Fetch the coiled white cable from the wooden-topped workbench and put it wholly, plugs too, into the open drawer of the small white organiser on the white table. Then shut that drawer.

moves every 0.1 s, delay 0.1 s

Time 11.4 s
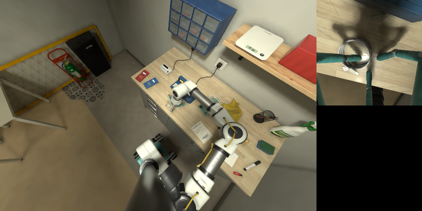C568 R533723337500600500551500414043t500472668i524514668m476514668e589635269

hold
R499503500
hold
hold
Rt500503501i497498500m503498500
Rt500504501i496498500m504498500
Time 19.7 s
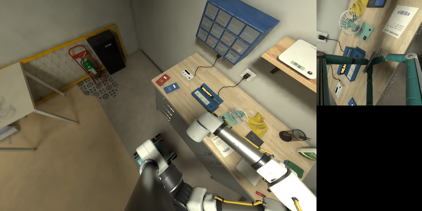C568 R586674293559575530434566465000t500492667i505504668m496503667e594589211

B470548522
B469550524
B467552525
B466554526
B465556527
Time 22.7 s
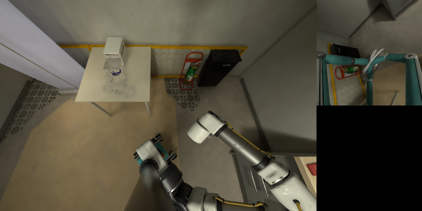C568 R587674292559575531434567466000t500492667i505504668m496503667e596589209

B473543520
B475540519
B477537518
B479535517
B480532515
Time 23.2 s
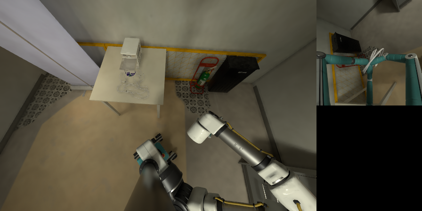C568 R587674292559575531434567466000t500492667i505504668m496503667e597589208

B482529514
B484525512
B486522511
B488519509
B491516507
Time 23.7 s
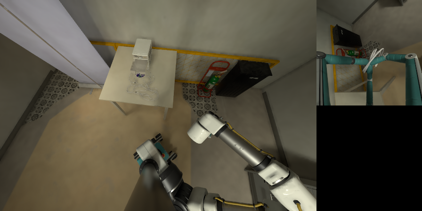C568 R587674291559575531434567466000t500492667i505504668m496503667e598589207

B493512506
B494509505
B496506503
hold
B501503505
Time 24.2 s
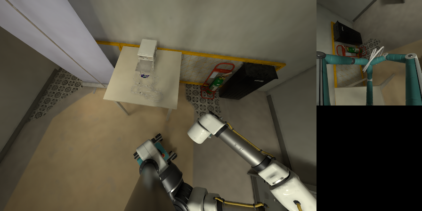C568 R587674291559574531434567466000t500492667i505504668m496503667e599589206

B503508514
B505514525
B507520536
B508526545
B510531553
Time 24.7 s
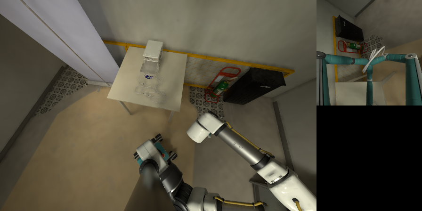C568 R585674294559575531434567466000t500492667i505504668m496503667e596589215

B511535561
B511538568
B511541573
B512543577
B513545579
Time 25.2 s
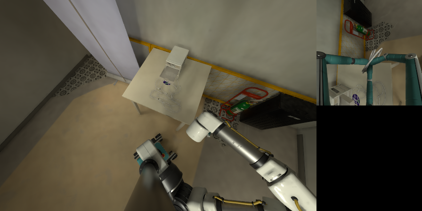C568 R585674293559575531434567466000t500492667i505504668m496503667e596589216

B513546580
B513545580
B512544578
B512542575
B511540570
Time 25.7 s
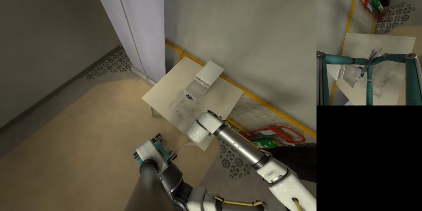C568 R586674292559575531434567466000t500492667i505504668m496503667e597589213

B510536563
B509532556
B508527548
B507521539
B506516529
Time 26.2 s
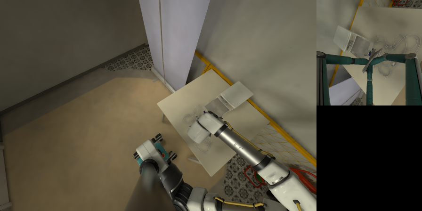C568 R587674291559575531434567466000t500492667i505504667m496503667e599589208

B504510519
hold
hold
hold
hold
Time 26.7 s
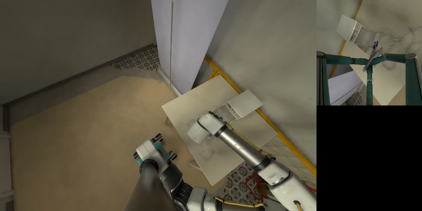C568 R587674291559574531434567466000t500492667i505504667m496503667e599589206

hold
hold
hold
hold
hold
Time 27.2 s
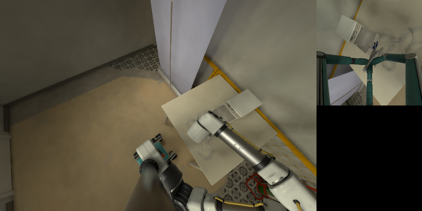C568 R586674292559575531434567466000t500492667i505504667m496503667e598589208

hold
R506502504499500502500
R516505509498500504500
R531510517496500508500
R543514523494499511500
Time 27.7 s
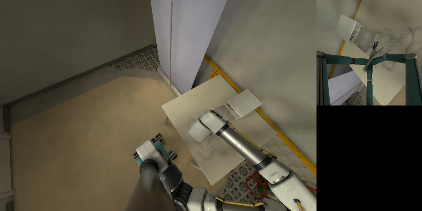C568 R590676294557577529432564465000t500492667i505504667m496503667e602593207

R551517527493499513500e527535494
R556520528493499514500e524535499
R557522529493499514500
R557524529493498515500
R556526528492498515500
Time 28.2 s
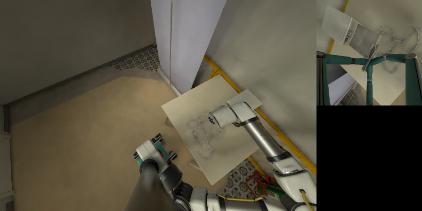C568 R611685305539590521421544458000t500492667i505504668m496503667e612608208

R555528527492499515500
R552530526492499515500
R547530524493499514500
R538524519495499511500
R527517513497499507500
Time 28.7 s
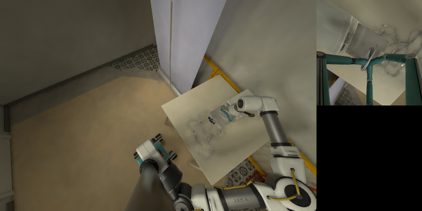C568 R632698315517598509414519452000t500492667i505504668m496503667e615624221

R514508507
R505503503500500501500
hold
hold
hold
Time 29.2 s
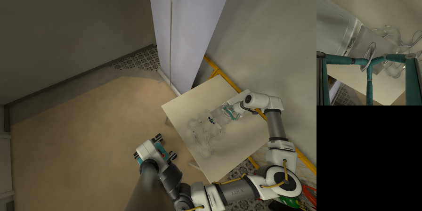C568 R638702318512599507414514451000t500492667i505504668m496503667e616627224

hold
hold
hold
hold
hold
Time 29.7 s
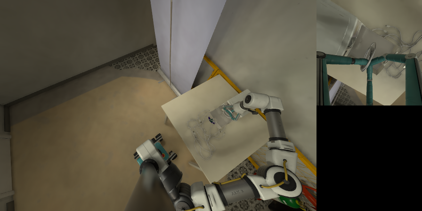C568 R637702318512599507414514452000t500492667i505504668m496503667e616627224

R498500500
R497507499
R497516497
R497526496e504510498
R497532496
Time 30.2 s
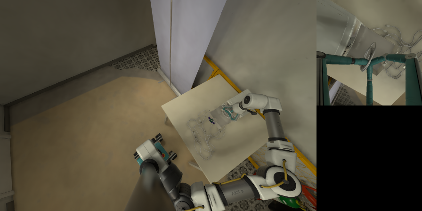C568 R637706317512599507414514452000t500492667i505504668m496503667e617628223

R497536498
R497537499
R497534499
R495529499
R494524499
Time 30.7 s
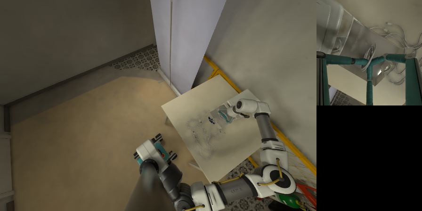C568 R636721316512599507414514452000t500492667i505504668m496503667e618635224

R493521500
R493519500
R493516500t500506497i493495495m506495496
R495510500t500500498i499498497m500499497
Rt500488500i511505499m488506500
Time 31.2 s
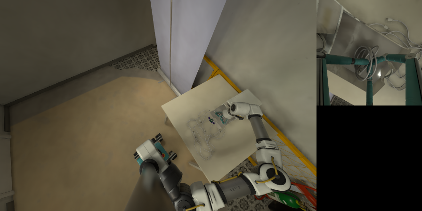C568 R634730316512599507414514452000t500492667i505504667m497503667e619638224

Rt500481501i519510500m480510501
Rt500482502i520511502m480511502
Rt500491501i511506501m489506501
Rt500498500
hold
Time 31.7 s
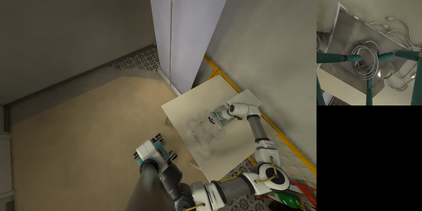C568 R634731316512599507414514452046t500471668i525515668m475514668e619638224

hold
hold
hold
hold
R498498500t500495510i504502510m496503509
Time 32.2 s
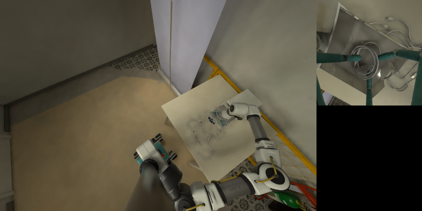C568 R634731316512599507414514452046t500471667i525515668m475514668e619638224

R498496501t500489525i509505525m491505524
R497495501t500487527i507504527m493504527
R497495501t500486518i506504516m493504516
R497495500t500490507i511507509m490505508
R497498500i513509506m490505504
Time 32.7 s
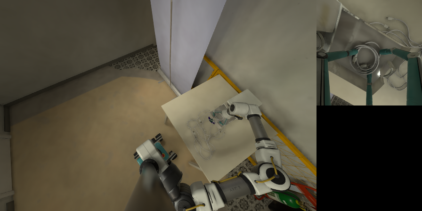C568 R634729317512599507414514452074t500452698i535519696m463521697e619638225

R498498500i514509505m492505503
R498498499i511508503m498502501
R498497500500500500500i509506501
R497497500m499499499
R497496500
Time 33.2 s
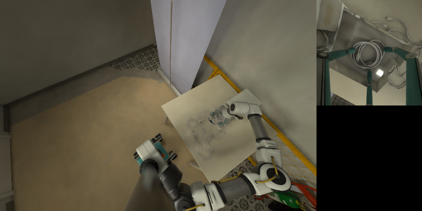C568 R633727317512599507414514452092t500449699i547527701m455526700e618637225

R497494499
R496486499i502503499
R496476498t500504500i498499499m505497500
R495466497t500509499i491494498m511494499
R495462496t500512499i485491498m516491498
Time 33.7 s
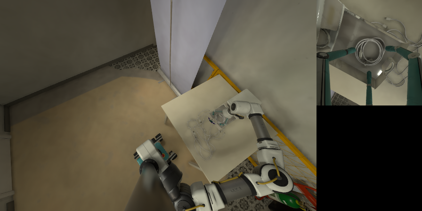C568 R632722316512599507414514452090t500452699i549529700m458524699e618633223

R495463496t500495501i497498500m495503501e497482494
R496470497t500490501
R497480498m489506501
Ri502501500
hold
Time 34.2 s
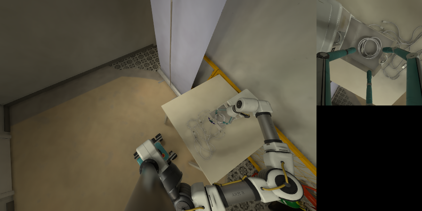C568 R631710315512599507414514452089t500449699i544525700m456525700e617628221

hold
R493499499501500497500
R486500497503499494500
R474501493506498489500
R466502489509498486500
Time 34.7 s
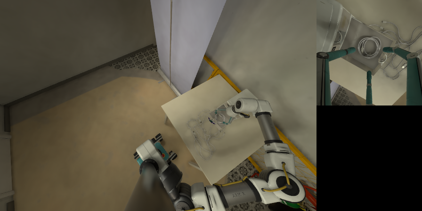C568 R629710314516598509415518451090t500449699i544526700m455525700e617625218

R459503487511497483500
R456504487512497482500
R454505487512496482500
R454505487511497482500e490478505
R456507487511497481500e488481517
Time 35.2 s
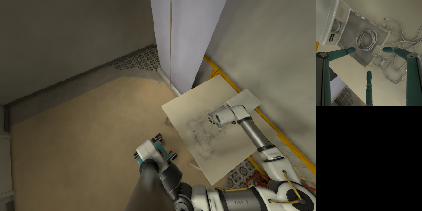C568 R613711310539588526425547453090t500449699i544526700m455525700e615617214

R458509487511497481500e487485527
R462514488511497482500
R468518491510497484500
R474530493507498489500
R481541496e498528539
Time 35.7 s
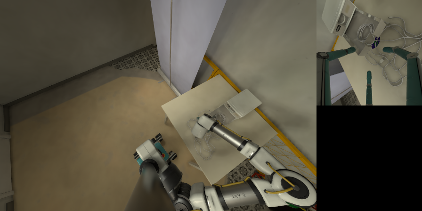C568 R599716306559570541443572460090t500449699i544526700m455525700e610615229

R490548498e501534532
R498547501e503534523
R508537505
R515524509
R521512513
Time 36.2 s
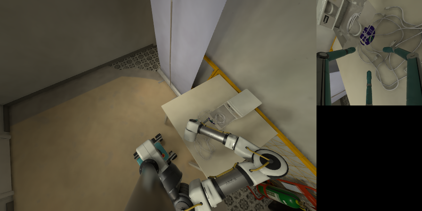C568 R598734306561567543445574461090t500449699i544526700m455525700e611628238

R524505515e506502490
R527500517e503497490
R530499519
R534498521
R538499523e505502489
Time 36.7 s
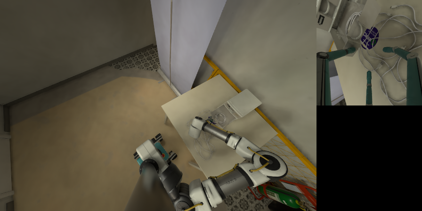C568 R610737313561567542445574461090t500449699i544526700m455525700e613628235

R541499524e504502491
R542498525e503501494
R542498525e503503495
R541498525e502506498
R535497522e502506499
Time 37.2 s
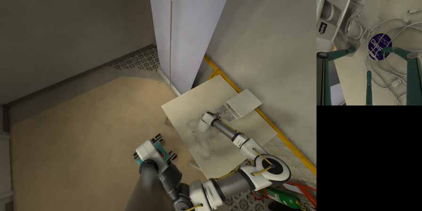C568 R626736323561567542445574461090t500449699i544526700m455525700e613628232

R527499517e502506500
R521500514e502506500
R517499511e501505501
R513499509e501505501
R511498508e501503500
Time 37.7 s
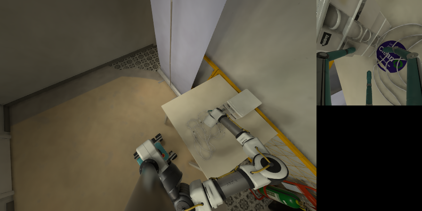C568 R638736330561567542445574461090t500449699i544526700m455525700e614631233

R507498505e501504500
Re500502501
Rt500499501
hold
R499499500
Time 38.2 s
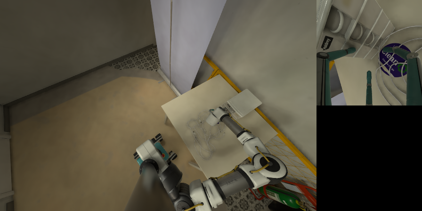C568 R641736332561567543445574461090t500449700i544526700m455525700e614631233

hold
R496499498t500492500i505503500m495503500
R489498494t500485500i510506500m491506500
R479493489t500478499i513508500m487508500
R468487483t500482498e499488494
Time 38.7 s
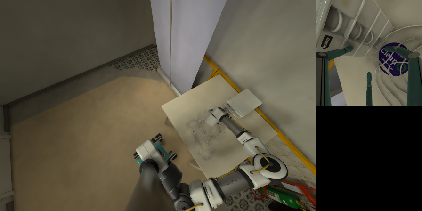C568 R638736330561567543445574461115t500433700i554531700m446531700e614630233

R461479478t500497499e498482491
R457471476t500505501e497477488
R458468475t500506501e495475489
R460467477e494476490
R466471480e493478493
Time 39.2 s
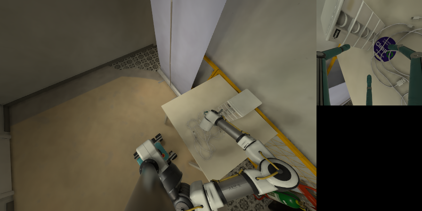C568 R621725320561567543445574461123t500432700i558534700m442534700e612620228

R473477485
R482486490
hold
R496497498
R498498500
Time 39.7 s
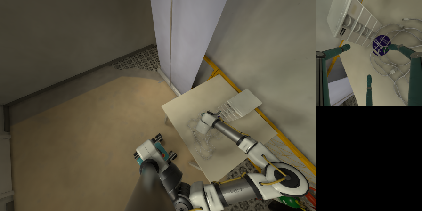C568 R615719316561567543445574461123t500432700i558534700m442534700e611616227

hold
hold
hold
hold
hold
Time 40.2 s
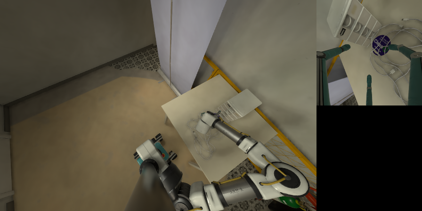C568 R615719316561567543445574461123t500432700i558534700m442534700e611616227

hold
hold
hold
